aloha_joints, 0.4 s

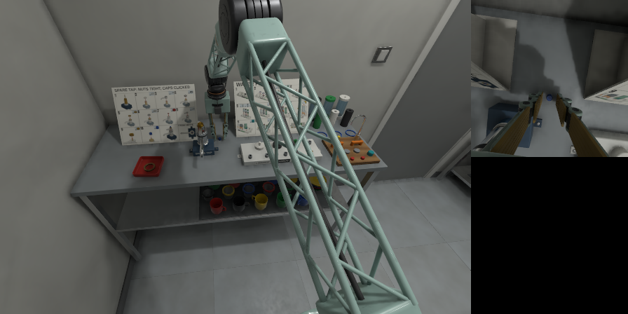R joints -12 58 71 0 51 12, 978 194 34, 0 0 -100, 0 -100 0, 38. Torso joints 143. Camera 63 201 737, 72 -8 -69, -10 -99 0
[-0.202, 1.015, 1.241, 0.000, 0.889, 0.202, 0.21, 0.143]

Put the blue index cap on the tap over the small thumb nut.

[-0.202, 1.024, 1.244, 0.000, 0.876, 0.203, 0.21, 0.143]
